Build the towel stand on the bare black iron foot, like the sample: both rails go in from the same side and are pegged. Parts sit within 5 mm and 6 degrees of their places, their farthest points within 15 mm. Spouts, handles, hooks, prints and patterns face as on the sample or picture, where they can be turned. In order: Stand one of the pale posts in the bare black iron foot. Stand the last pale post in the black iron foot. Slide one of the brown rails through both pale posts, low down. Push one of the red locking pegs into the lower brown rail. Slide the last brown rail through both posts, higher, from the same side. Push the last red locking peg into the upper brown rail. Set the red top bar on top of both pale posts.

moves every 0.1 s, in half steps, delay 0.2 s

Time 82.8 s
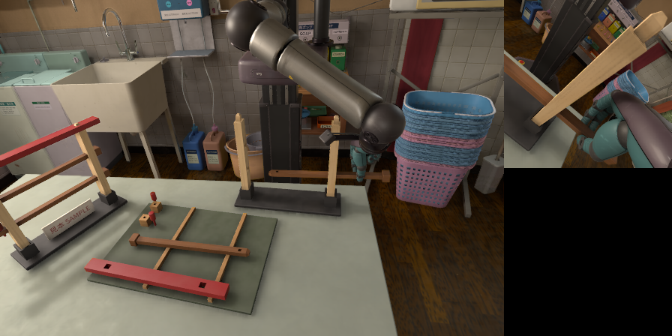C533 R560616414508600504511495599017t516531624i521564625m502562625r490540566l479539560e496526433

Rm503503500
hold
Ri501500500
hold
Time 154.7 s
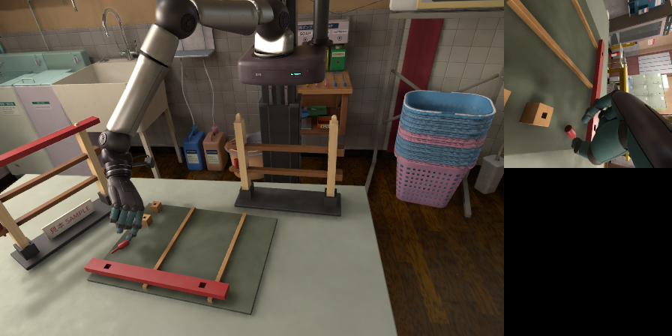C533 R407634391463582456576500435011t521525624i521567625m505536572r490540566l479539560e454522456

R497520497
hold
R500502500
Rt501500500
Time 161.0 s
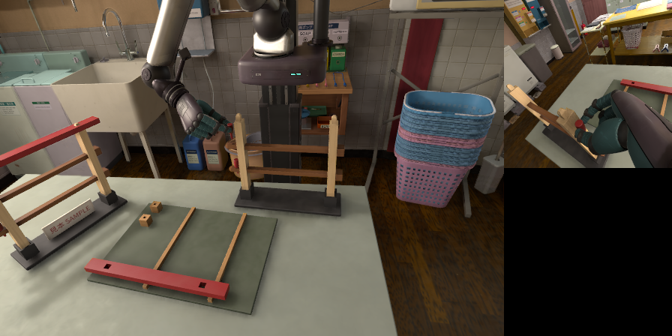C533 R476587435579561510505511401000t523539624i523565626m505536572r490540566l479539560e475479465

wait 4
R499500503
hold
hold
hold
R501500502
R503504501
R503508501
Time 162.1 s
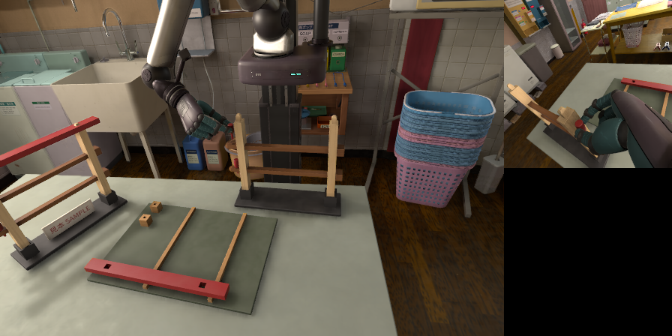C533 R476587435579561511505511401000t523539624i523565626m505536572r490540566l479539559e474479465

R503510503499500498500
R503512503
R501512502
R501510502
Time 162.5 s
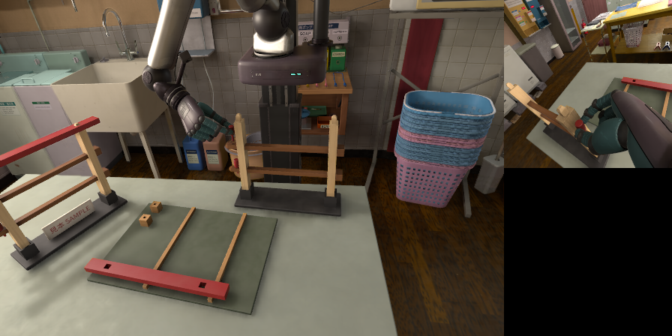C533 R477589435579560511505511401000t523539624i523565626m505536572r490540566l479539559e474480464

R501506502
R501504502
hold
hold
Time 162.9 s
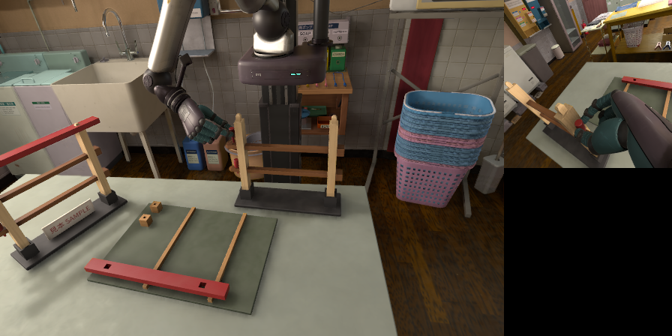C533 R477590435579560511505511401000t524539624i523565626m505536572r490540566l479539559e473482464

hold
Rt501492500i497502499
Rt501483499i496503499
Rt502484499i496504499
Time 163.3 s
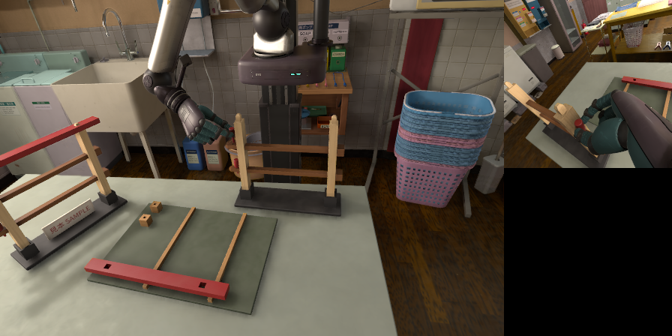C533 R477590435579560511505511401000t525538624i522565625m505536572r490540566l479539559e473482463

Rt499490500i499501500
Rt497500501i501499501
hold
Rt498503501
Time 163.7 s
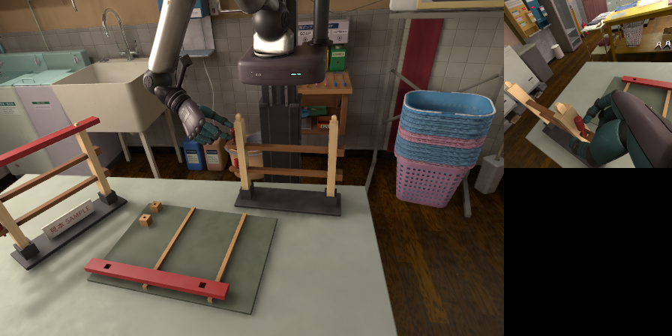C533 R477591435579560511505511401013t524523624i520567625m505536572r490540566l479539559e473482463

Ri501499500
Rt499501500
hold
hold
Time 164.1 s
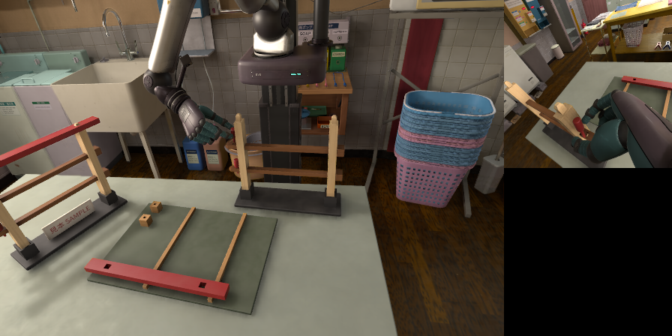C533 R477591435579560511505511401010t523526625i521566626m505536572r490540566l479539559e473482463

R503498501498506501500
R503496503496514502500e494490516
R505494502492522501500
R508494503489528500500
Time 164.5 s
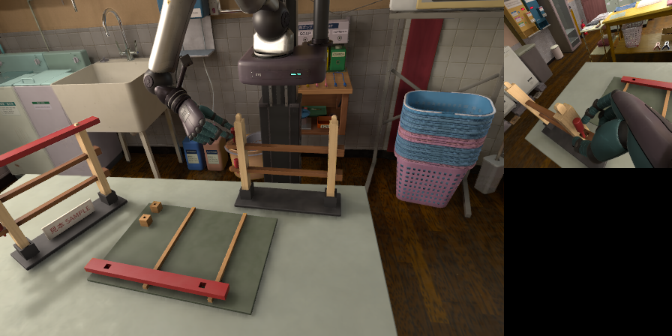C533 R477590434579560508502510401009t522527624i521566626m505536572r490540566l479539559e473481464

R509492500487532501500
R509494500487534501500
R507494501490530502500
R505496502492522501500
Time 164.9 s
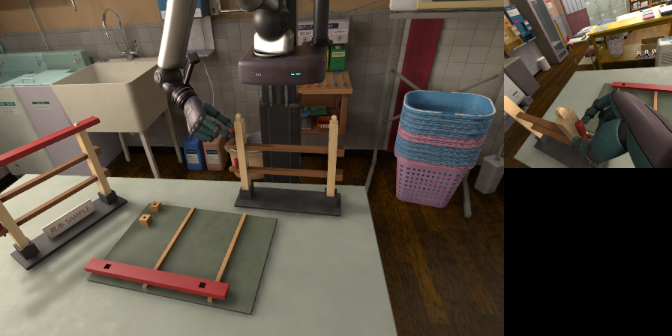C533 R478590434579561492487504401009t522527624i521566626m505536572r490540566l479539560e471479467

R505496502496512500500
hold
hold
hold
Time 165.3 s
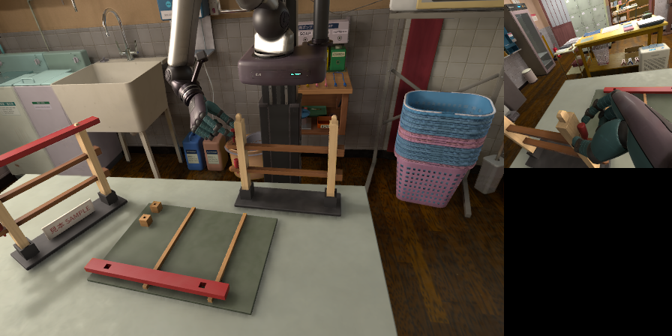C533 R479589433577560479474500403009t522527624i521566626m505536572r490540566l479539560e471477470

hold
hold
Rt499505500i500495500
hold
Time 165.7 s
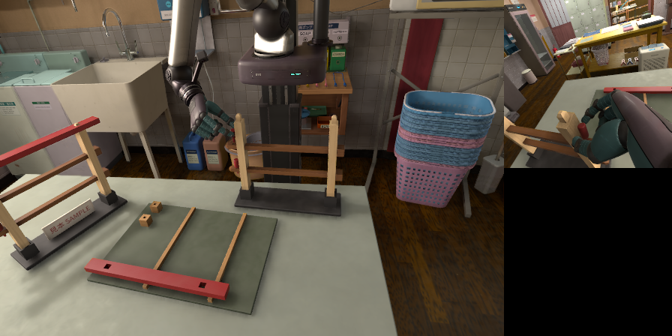C533 R479589433577560479474500403009t522527624i521566626m505536572r490540566l479539559e471477470

Rt500504500
hold
hold
hold
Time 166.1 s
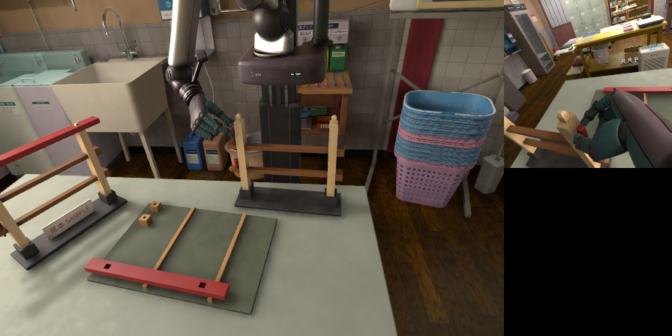C533 R479589433577560480474500403002t521531624i521561626m505536572r490540566l479539560e471477470

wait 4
R502498504
R502498505
R504498509
R502498510
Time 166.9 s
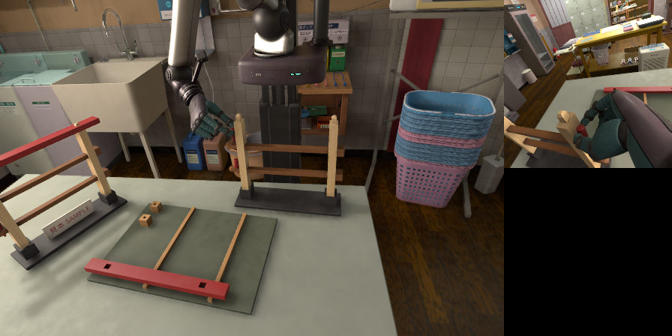C533 R479589433577560480474500403002t521531625i521561626m505536572r490540566l479539559e471477470

R502498510
R502498510i499498499
Ri499496498
Ri499494498
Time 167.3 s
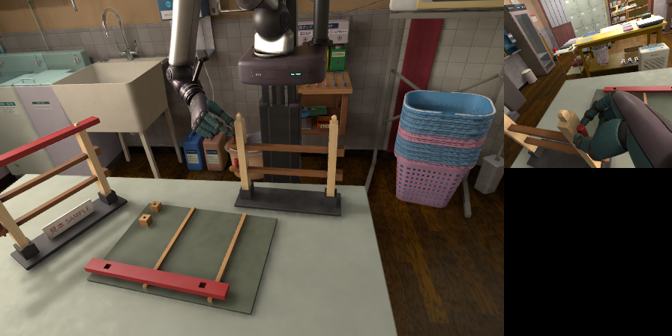C533 R479589435577560479474500403003t521531624i521562626m505536572r490540566l479539559e471477470

R502500504i500492498
Ri500491498
Ri500490498
Ri500489497
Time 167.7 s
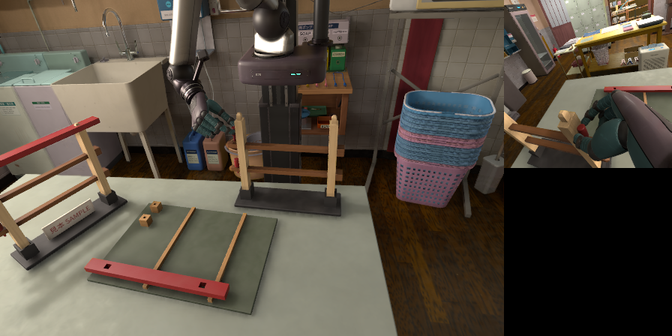C533 R479589435577560479474500403002t522531624i521562626m505536572r490540566l479539560e471477470

hold
Ri500490496
Rt500501500i500493496
Rt503495500i500501499
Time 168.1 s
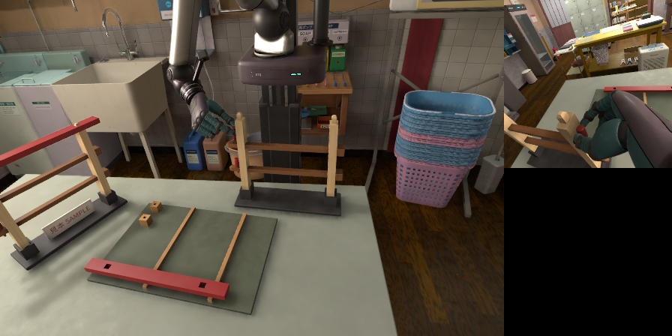C533 R479589435577560479474500403001t522531625i521560626m505536572r490540566l479539559e471477470

Rt504492500i500506499
Rt504491500i499508500
Rt500498500i499509501
Rt498502500i499504501
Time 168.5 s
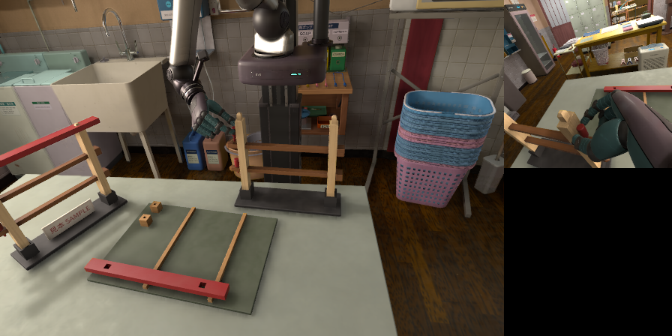C533 R480589435577560479474500403009t525526625i522564625m505536572r490540566l479539559e471477470

Rt497503500i500498500
Ri500496500
Rt498501500i500497500
hold
